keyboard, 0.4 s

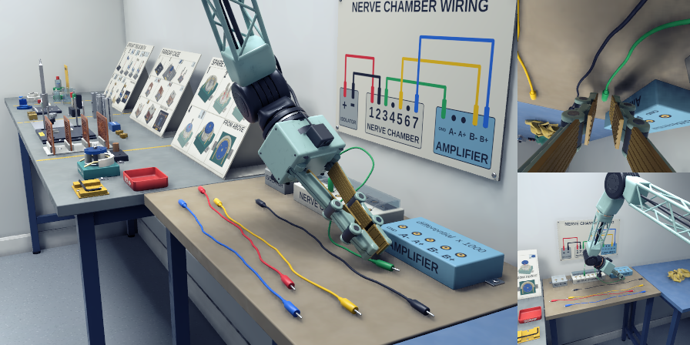R 177 364 889, 52 63 -58, 75 0 66, 22. Camera 405, 0 27 96, 100 1 0

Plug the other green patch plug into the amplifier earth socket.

> d7 f11 s9
